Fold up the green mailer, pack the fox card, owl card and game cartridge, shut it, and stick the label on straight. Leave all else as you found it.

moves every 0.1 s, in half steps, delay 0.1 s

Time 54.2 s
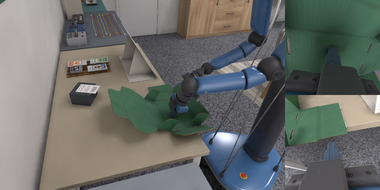C536 R548678509416550478475500597000e665605529 L536672442479593529477466591000e625596423

R467478493
R479456496
R489442495
R494434487
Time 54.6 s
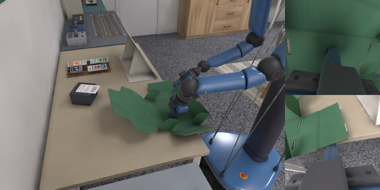C536 R543671508416550478474500597000e662606529 L535672441478593529477466591000e625596423

R501434477499500497500
R502436468500500496500
R504442457501500491500
R506448449504500486500
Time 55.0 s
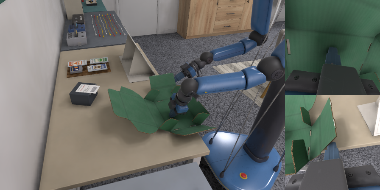C536 R544657502418552478474500597000e667604532 L535672441478593529477466591000e624596423

R509458442505500484500
R509466437504500483500
R513476432501500487500
R513484435501498491500
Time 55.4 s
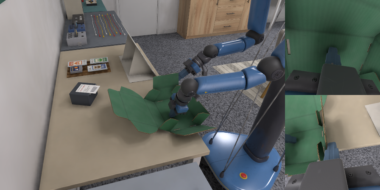C536 R547647490424562481475500597000e664605536 L535672441478593529477466591000e624596423

R508494458
R498502489
R486514534501500498500
R476528570
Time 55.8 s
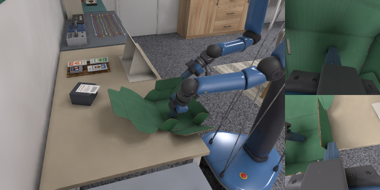C536 R549646484425564480474500597000e660605537 L535672441478593529477466591000e624596423

R474544581
R475554577
R478568564
R487568551500500500540 L502528497
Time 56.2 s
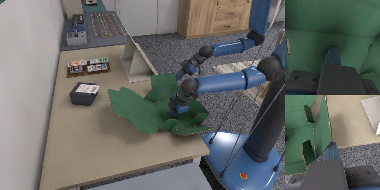C536 R544656502426564481474500597000e664605533 L535672441478593529477466591000e625596423

R521526527500500500540 L496528481
R552480500501500498540 L489528462
R542464456501500498540 L485528450
R512466418501500498540 L485528445
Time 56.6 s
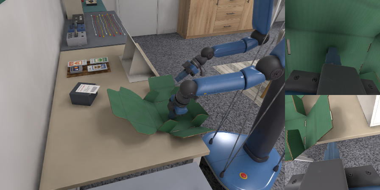C536 R551658506426564480474500597006e669604532 L534672438479593530477465591000e622595422

R492470398500500500529 L483528444
R485474393 L482528446
R485474393 L490528463
R487476401
